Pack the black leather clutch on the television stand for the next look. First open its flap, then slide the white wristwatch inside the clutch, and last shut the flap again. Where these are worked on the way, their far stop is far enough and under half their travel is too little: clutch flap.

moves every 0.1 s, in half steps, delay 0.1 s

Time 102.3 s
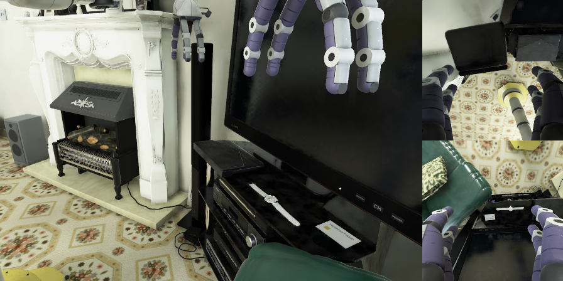C520 R540509363500600500463500593202t529383735i529616735m471616735r471384735e467450274 L474509550500600500537500407202t529617735i529383735m471383735r471617734e366443593

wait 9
R500502502t500501500i500499500m500499500r500501500 L498498498
R497508519502496502500t500512500i500488500m500488500r500512500 L482482487
R494516539506494501500 L465464469500502500500
R490524558509492503500t500510499i500490499m500490499r500511499 L456448450500506500500
R488530571510488502500t500506499i500490499m500490499r500510499 L460444433500512500500
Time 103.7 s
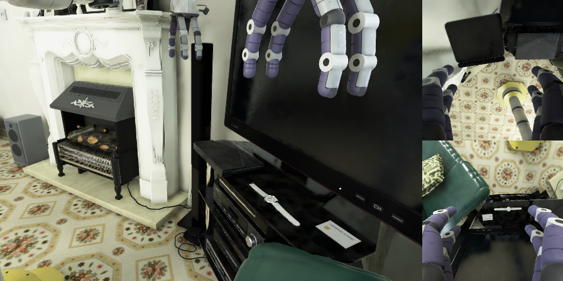C520 R540511367499600502461498592186t529394735i529606735m471606735r471394735e467451276 L470506547500600500537500407202t529617735i529383735m471383735r471617735e364442594

R489534574512488502500t500505500i500489500m500489500r500511500 L477450416498518502500
R489534574514488502500t500506500i500488500m500488500r500512500 L497460410499524504500
R491534572514488502500t500508500i500488500m500488500r500512500 L520474404499530504500e566478466
R489534574514488502500t500508500i500488500m500488500r500512500 L536488404499534504500e575478458
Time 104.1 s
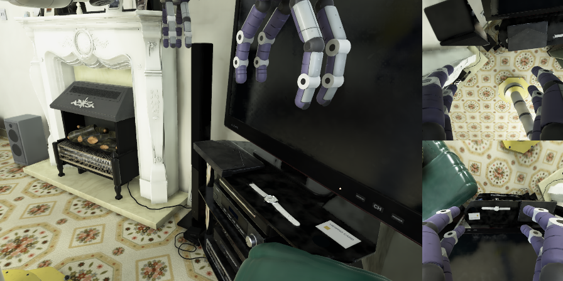C520 R537518383496599510453489588165t529402734i529593735m471593735r471408735e469456284 L465495530501600501525500403202t529617735i529383735m471383735r471617735e367438592

R489532576512488502500t500508500i500488500m500488500r500512500 L547498406498536502500
R491532574514490502500t500508500i500488500m500488500r500512500 L551504411498536500500
R489530574514490500500t500509500i500488500m500488500r500512500 L554508417498536500500
R489532574514488500500t500510500i500488500m500488500r500512500 L554510417498536498500
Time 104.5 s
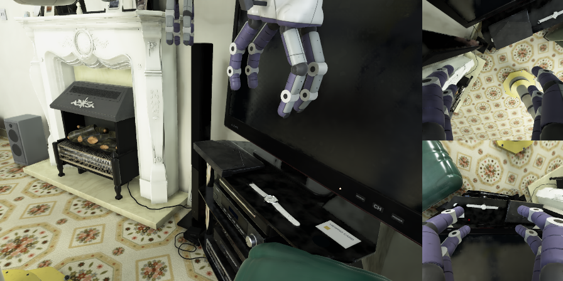C520 R535525400491598519446480582139t529413734i529577734m471577734r471423734e469461293 L474494510499600501498501400202t529617735i529383735m471383735r471617735e384435581

R489534576514488502500t500510500i500488500m500488500r500512500 L557512419498536498500
R491534576514488502500t500510500i500488500m500488500r500512500 L554514425499534496500e561496446
R491532574514488500500t500510500i500488500m500488500r500512500 L550516428499534496500
R491530576514490500500t500511500i500488500m500488500r500512500 L548518430499536496500
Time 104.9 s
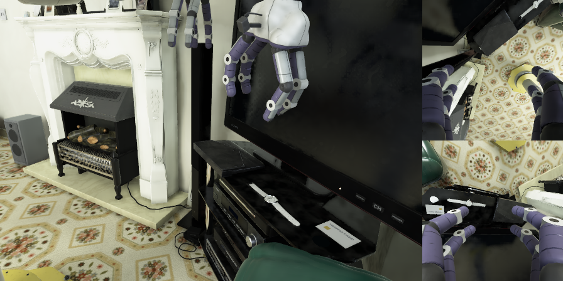C520 R532532416486595526439471574111t529426734i529562734m471562734r471438734e469467304 L486496493498600501471500404202t529617735i529383735m471383735r471617735e400435569

R493530576514490500500t500512500i500488496m500488496r500512495 L543522439499536496500
R493532576514488500500t500512500i500488488m500488488r500512488 L540524445497534496500
R493532576514488500500t500512500i500488480m500488480r500513478 L533524451497534496500
R495528576514490500500t500512497i500489482m500489482r500511482 L530526455499534496500
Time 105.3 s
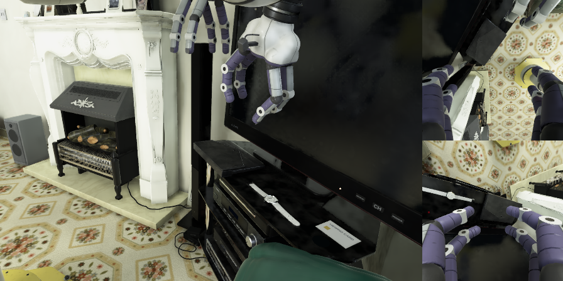C520 R530538433481592534433462564079t529441734i529545729m471545729r471455728e467472317 L495500479498600501446499416202t529617735i529383735m471383735r471617735e411436557

R498526569514492500500t500512489i500497490m500497490r500503490 L523530464499534496500
R501522559512492500500t500511484i500497496m500497496r500502497 L518530473499530496500
R503514544508494499500t500511481 L511524482497522496500
R503508532506496497500t500509496i500495497m500495497r500506498 L505516491499514496500
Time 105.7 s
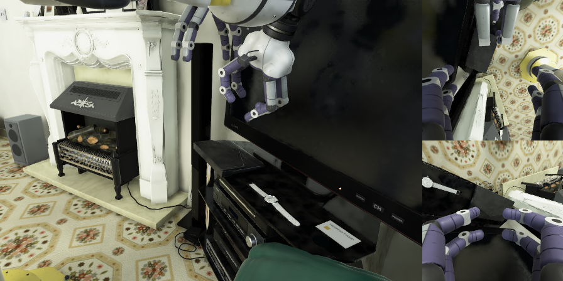C520 R529544448475588541429455554053t529458723i529536711m471536712r471464711e464474333 L500506471498600501426499432202t529617735i529383735m471383735r471617735e417439550

R505502518t500498504i500499500m500499500r500501500 L502508498499508496500
Rt500499497i500501500m500501500
Rt500502493i500497499m500497499r500503499
Rt500503492i500501500m500501500r500498500
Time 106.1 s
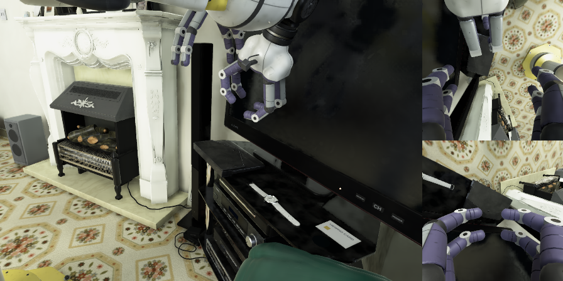C520 R530545452475587543428454551046t529462718i529534710m471534710r471467710e463473338 L501509469500600501421500438202t529617735i529383735m471383735r471617735e417441550

Rt500501497 L500500500
R500508500r500497501 L500508500
R500518500e500516500 L500518500e502528500
R500532500e502528498 L500532500e502548500
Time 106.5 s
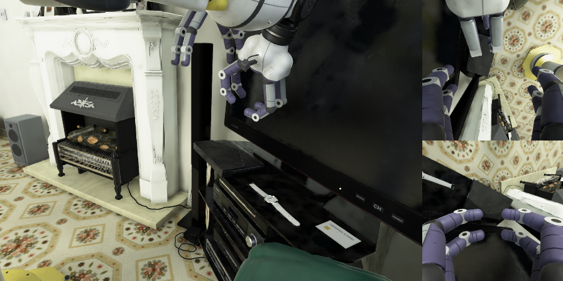C520 R530545452475587543428454552043t529465711i529534710m471534710r471466710e463474338 L501509469500600500422500438202t529617735i529383735m471383735r471617735e417441550

R500544500e502536498 L500546500e502556500
R500546500e502536500 L500546500e502554500
R500540500e502534500 L500540500e502548500
R500534500e502532498 L500534500e502542498
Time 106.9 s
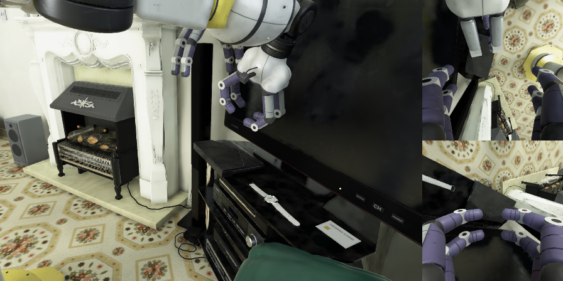C520 R530554452475587543428454552043t529465711i529534710m471534710r471465710e463481338 L501518469500600500422500438202t529617735i529383735m471383735r471617735e417452550

R502530500e502530498 L500530500e502536498
R500530500e504530497 L500530500e502536500
R500534498e504534497 L500534500e502540500
R500536500e504536497 L500538500e502542500
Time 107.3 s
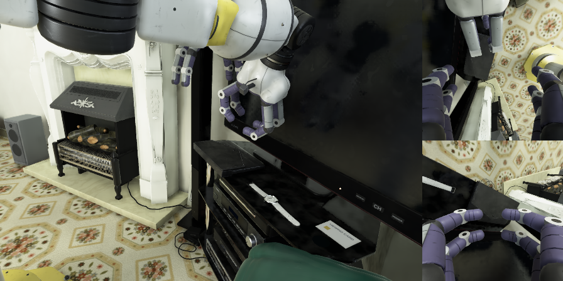C520 R530561452475587543428454552043t529465711i529534710m471534710r471465710e463487337 L501525469500600500422500438202t529617735i529383735m471383735r471617735e418461550

R500538500e504538497 L500540500e504546499
R500540500e504538497 L500542500e504548499
R502538500e504538497 L500538500e504544499
R500540498e504540497 L500540500e504546499
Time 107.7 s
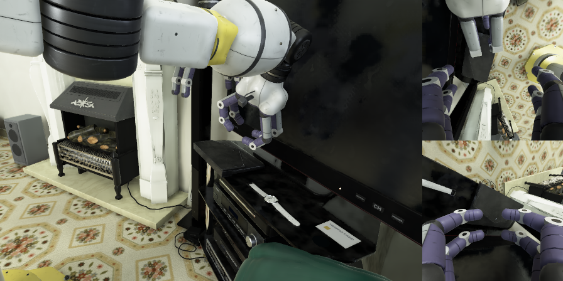C520 R529569453475587543428454552043t529465711i529534710m471534710r471465710e464496336 L501534469500600500422500438202t529617735i529383735m471383735r471617735e418471550

R500532500e504534497 L500532500e502540500
R500534500e505534495 L500534500e504540501
R500538500e506536497 L500538500e504544499
R500542500e505540495 L500542500e504548499
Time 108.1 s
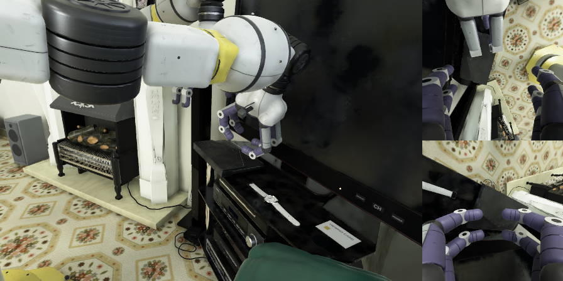C520 R530577452475587543428454552043t529465711i529534710m471534710r471465710e465503336 L501541469501600500422500438202t529617735i529383735m471383735r471617735e419480551

R500534500e505536495 L500534500e504546499
R498522500e507528493 L500520500e504538499
Re507510495 L500508500e506522499
hold
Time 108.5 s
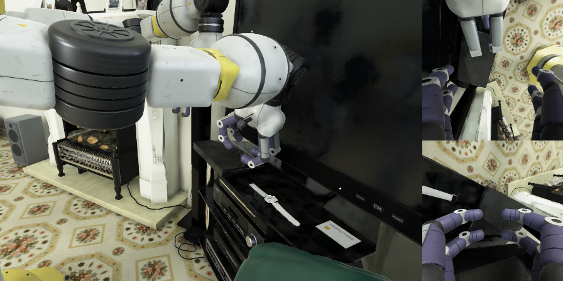C520 R530584453476587543428454552043t529465711i529534710m471534710r471465710e466511334 L501548469501600500422500438202t529617735i529383735m471383735r471617735e419489551

R502496500
hold
hold
hold
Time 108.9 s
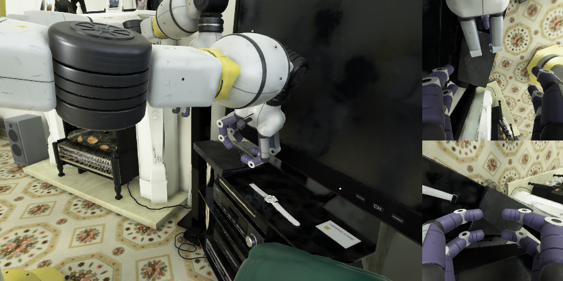C520 R530584452476587543428454552043t529465711i529534710m471534710r471465710e466511334 L501548469501600500422501438202t529617735i529383735m471383735r471617735e420490551

hold
L498504502
L497512505
R500500500 L493518507498502500500e492520511
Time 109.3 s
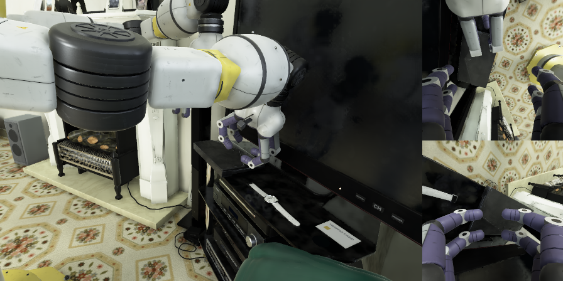C520 R530585452475587543428454552043t529465711i529534710m471534710r471465710e466511334 L501549469500600500422500438202t529617735i529383735m471383735r471617735e419491551

L491522509e490530514
L490528514498502498500e488534516
L486536514500504498500e483536521
L485538518499504496500e479540523
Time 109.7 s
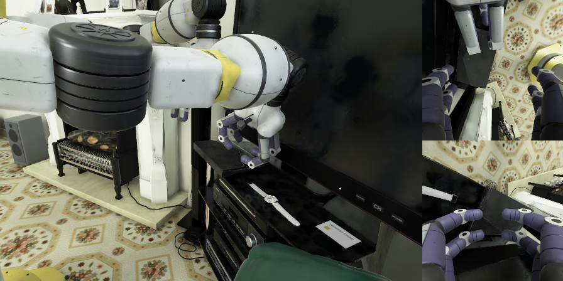C520 R530585453476587543428454552043t529465711i529534710m471534710r471465710e466511334 L499554471501600499421500439202t529617735i529383735m471383735r471617735e417496554

L481540519497504496500e476544526
L479544523498504498500e474546526
L476548526498504498500e468552529
L474548526499506496500e464554530
